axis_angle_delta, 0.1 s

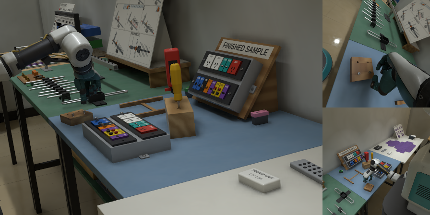R 457 -151 57, 0 0 -100, 38 93 0, 7, tips 17 31 107, 18 63 108, 6 44 74, -10 40 66, -21 39 60. Base. Camera 50 -1807 455, 36 90 -25, 91 -40 -10

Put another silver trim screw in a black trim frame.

position: -0.4 0.9 -2.0; rotation: 0.01 0.01 1.00 3.3; gripper: 0.7; thumb: 0.0 0.0 0.0; index: 0.0 -0.1 0.0; middle: 0.0 0.0 0.0; ring: 0.0 0.0 0.0; little: 0.0 0.0 0.0
base: 0.0 0.0 0.0
